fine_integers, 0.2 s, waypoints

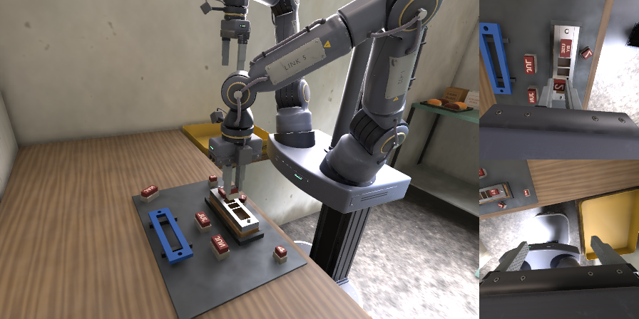R 351 -134 1202, 0 0 -100, 0 -100 0, 110. L 465 178 967, 0 1 -100, -100 -8 0, 19. Camera 690 661 1295, -40 -81 -43, -91 41 7
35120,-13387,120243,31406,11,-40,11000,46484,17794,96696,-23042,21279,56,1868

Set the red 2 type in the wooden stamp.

35120,-13376,120238,31410,12,-22,11000,45903,15368,95184,-23359,21023,-32,0
